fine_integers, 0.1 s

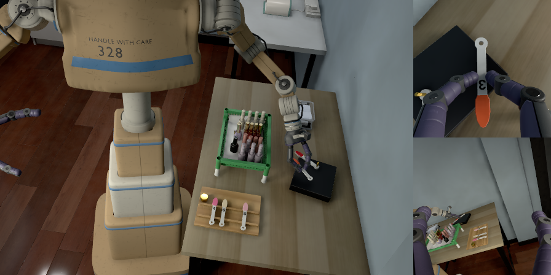R 427 -247 478, 23 97 -7, 87 -24 -43, 126, tips 0 -74 146, 0 74 147. L 219 588 86, 61 19 -77, 31 -95 1, 8, tips 0 12 146, 0 -12 147. Base. Camera 1113 33 1123, -71 15 -69, 14 99 7
42693,-24655,47820,-15760,-7524,-10198,12610,0,-7438,14612,0,7362,14675,21945,58828,8582,-28278,-4595,-10191,752,0,1220,14615,0,-1192,14655,0,0,0

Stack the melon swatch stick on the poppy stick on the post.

42698,-24636,47820,-15759,-7529,-10207,12610,0,-7437,14613,0,7361,14675,17825,61869,8804,-27550,-6169,-9880,0,0,616,14390,0,-366,14343,7,9,-1
